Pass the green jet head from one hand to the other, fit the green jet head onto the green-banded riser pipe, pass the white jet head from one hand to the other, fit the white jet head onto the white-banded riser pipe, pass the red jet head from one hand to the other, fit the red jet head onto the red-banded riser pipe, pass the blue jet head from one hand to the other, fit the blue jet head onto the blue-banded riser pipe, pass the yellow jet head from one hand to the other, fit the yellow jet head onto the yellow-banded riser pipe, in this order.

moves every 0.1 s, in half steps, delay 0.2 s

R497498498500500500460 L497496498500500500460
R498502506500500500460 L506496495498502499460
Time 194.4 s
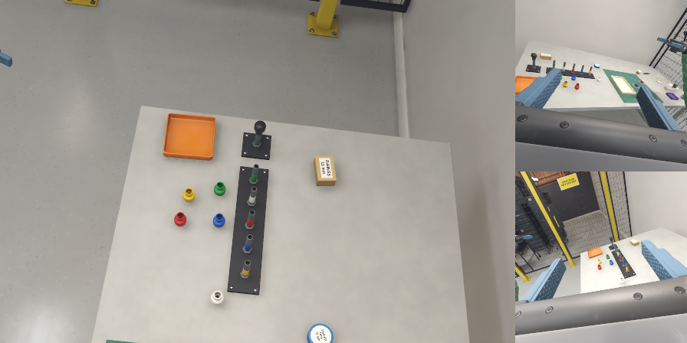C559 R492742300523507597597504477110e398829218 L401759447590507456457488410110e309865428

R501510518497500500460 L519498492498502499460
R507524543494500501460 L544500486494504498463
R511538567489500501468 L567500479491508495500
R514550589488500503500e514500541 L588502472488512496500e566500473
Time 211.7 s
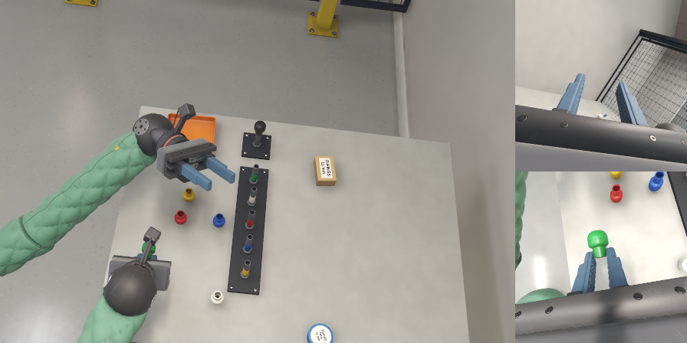C559 R481812384503578563600500495017e417814252 L513764399563464431422465448046e381846386

R571410520511478496500e539426564
R572408521511478496500e536422571 L497496500500502500500
R571412520512478497500 L496498505500506503500
R569410518512478497500 L497498513498512506500
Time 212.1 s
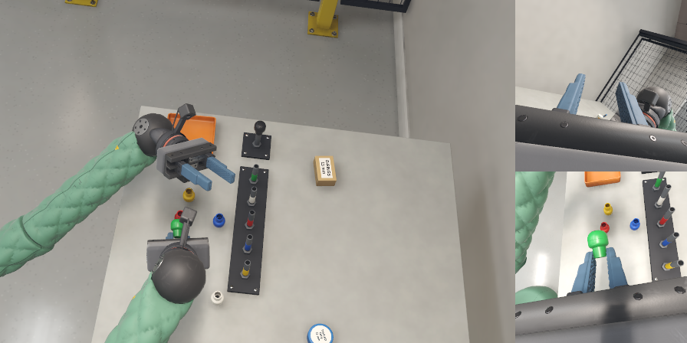C559 R497794388493573568599498512017e425799263 L513764399563464431422465448046e381846386

R565414518511480496500 L497500520497518510500
R553428513508484496500 L496500522497520510500
R537448508507488498500 L495500516498516509500
R520468503 L495498509498510506500
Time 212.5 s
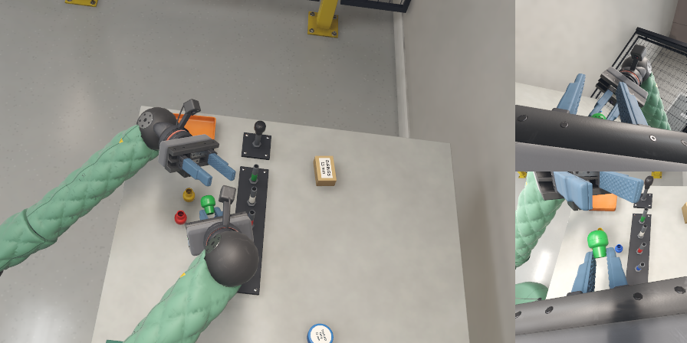C559 R511777392483567572596495527017e431781275 L512765403558466426420460456046e383843393

hold
hold
hold
hold
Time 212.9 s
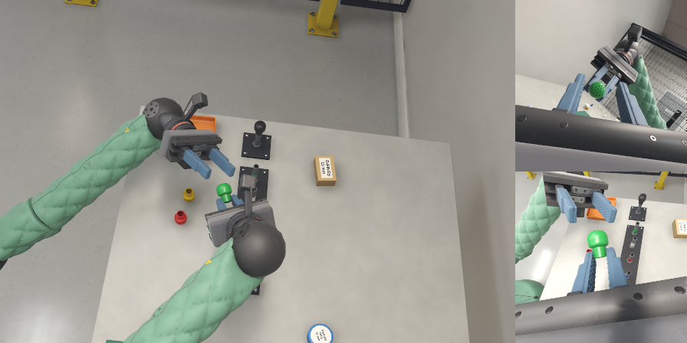C559 R515772393481566573595494531017e432776278 L512766405554467423419456462046e383842395

hold
hold
R495492496 L498496499
hold
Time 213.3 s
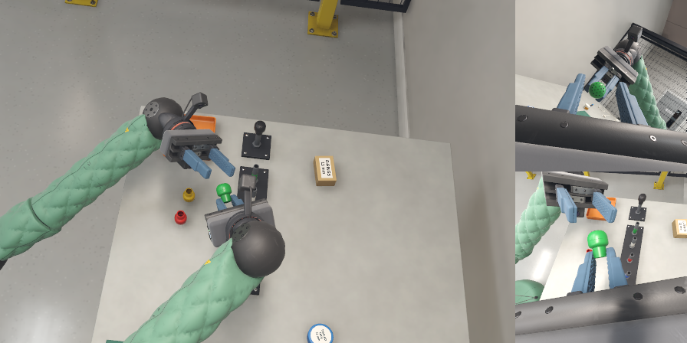C559 R515772394481566573595494530017e432776278 L512766405554467423419456461046e383842395

R495492496500498500500
L497496498
hold
hold
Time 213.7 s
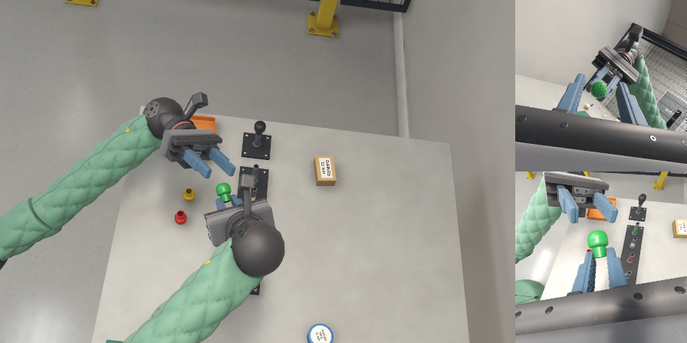C559 R515771393480566573595494531017e432776278 L512766405554467423419456461046e383842395

L500498490503500500500
L503498480504502501500
L506500466506502502500e512490491
L509504459506502502500
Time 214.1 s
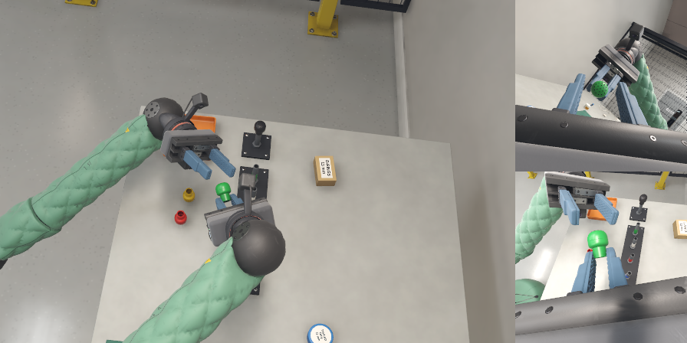C559 R515771393480566573595494531017e432776278 L513766403554469422419457461046e383842395

R498496496 L508504461
L505502471502500501500
L501500486
hold
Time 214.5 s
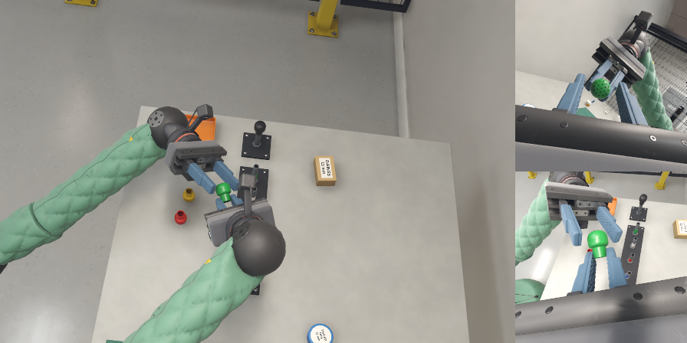C559 R515771393480566573595494531017e432776278 L515767396554471421419457461046e384842392

L498496499500500500460
R497496498 L497496498500500500460
R497496498 L497496498501500498460
L497496498501500498471
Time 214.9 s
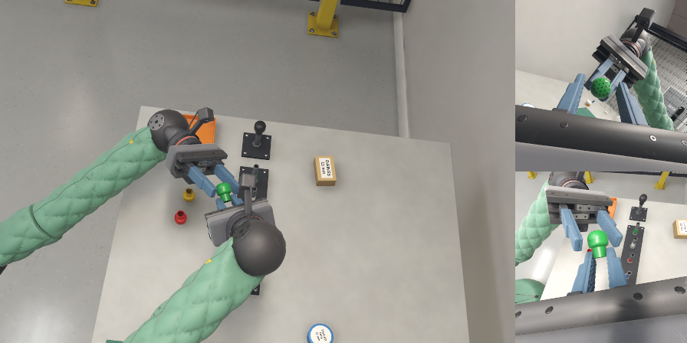C559 R515771393480566573595494531017e432776278 L515767396554471421419457461029e384842392

R497496498500502500529
L497496498500500500500
R497496498500500500500
hold
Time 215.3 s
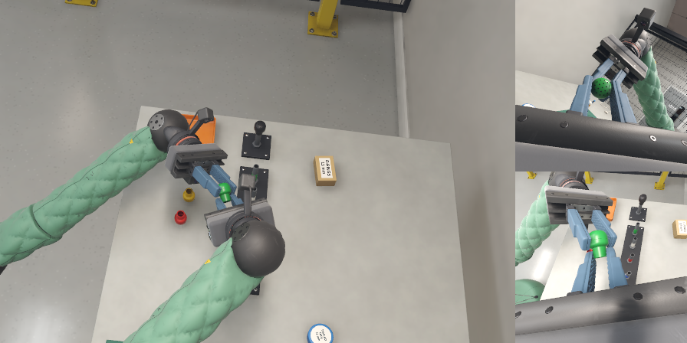C559 R515772393481566573595494531035e432776278 L515767396554471421419457461026e384842392

hold
R499498492 L498494503
R502500484 L494492511
R504510472500504500500 L494496524507502501500
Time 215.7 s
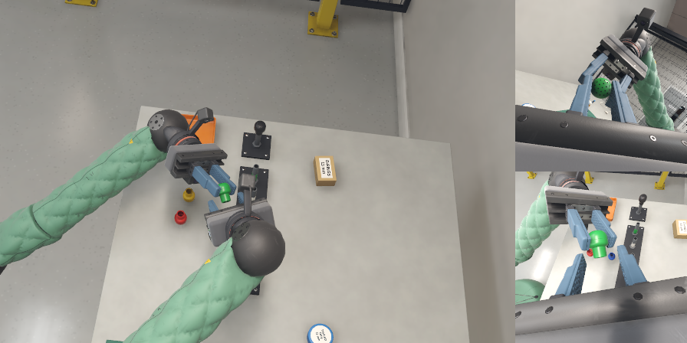C559 R515772393481566573595494531046e432776278 L515767396554471421419457461026e384842392

R504522465499510502500 L497502533513504500500
R504540460496520502500e493538477 L505514539522508502500e521468562
R500550464493528502500 L513526535529510502500e524460570
R496560469492532504500 L517534534536512503500e527452576
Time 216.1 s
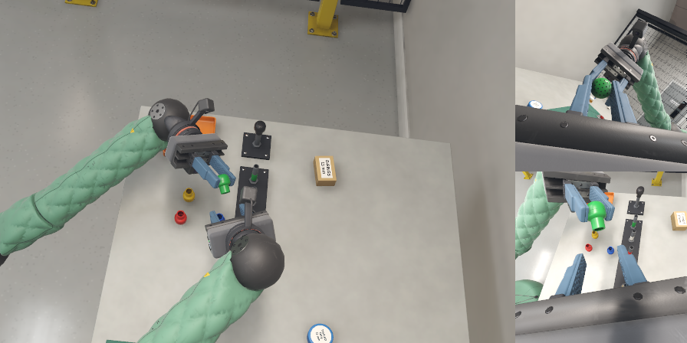C559 R517776387485567573597495524046e431781271 L515769403552478417418460459026e385839401

R495562471492534504500 L519538535539512502500
R495562471492536504500 L519540535539512502500
R495564471490536503500 L519538535539512502500
R495566468489538504500 L519538535539512502500
